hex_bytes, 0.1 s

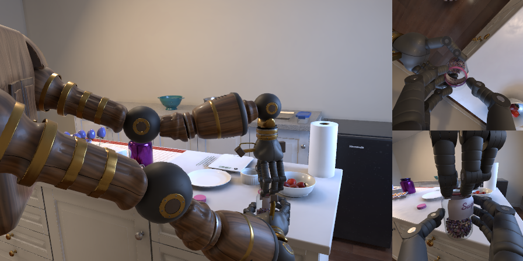R 188 437 833, 11 -2 99, 99 0 -11, 47, tips 0 -32 145, 23 33 147, 0 33 146, -23 32 146. L 193 380 841, 1 100 -5, -20 5 98, 42, tips 0 26 144, 23 -26 147, 0 -33 147, -23 -16 143. Camera 540, -1 24 97, 100 3 0

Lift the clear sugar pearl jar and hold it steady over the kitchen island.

80080480A8078047FABDF8008008008008008008008008008008008007FA8088008008007FD7C78008318078007D68018007EE8008007C180A
